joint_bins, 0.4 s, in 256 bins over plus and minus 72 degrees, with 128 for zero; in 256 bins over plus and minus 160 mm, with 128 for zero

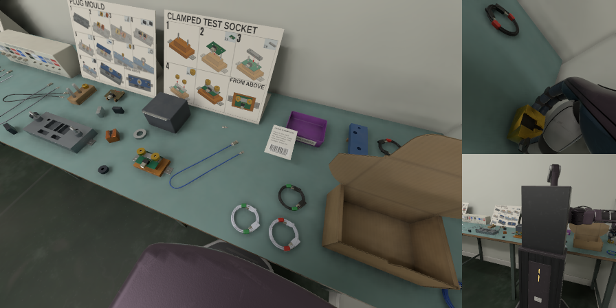R joints 101 75 -125 77 88 -30 3, 513 -498 28, 0 -14 -99, 100 2 0, 39, tips 13 9 105, 20 58 105, 5 62 105, -8 33 53, -18 33 48. Torso joints 590. Base. Camera 115 24 498, 51 22 -83, 40 -92 0

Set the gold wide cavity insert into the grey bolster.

135 130 132 131 125 118 129 74 128 130 127 128 126 127 128 126 127 128 128 126 128 128 126 128 128 128 128
